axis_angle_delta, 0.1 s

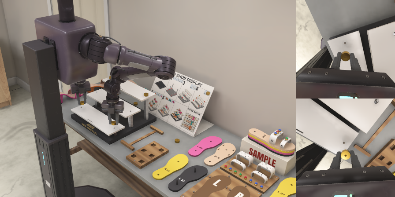R 185 -144 122, 0 0 -100, 63 -78 0, 27. L 188 166 118, 1 0 -100, 93 -38 1, 25. Base. Camera -744 -1402 1106, 60 64 -48, 73 -68 1

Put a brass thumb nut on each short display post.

right position: 0.2 0.5 -0.7; rotation: -0.01 0.01 1.00 7.3; gripper: 0.0
left position: 0.3 0.6 0.5; rotation: 0.00 0.01 1.00 7.4; gripper: 0.0
base: 0.0 0.0 0.0
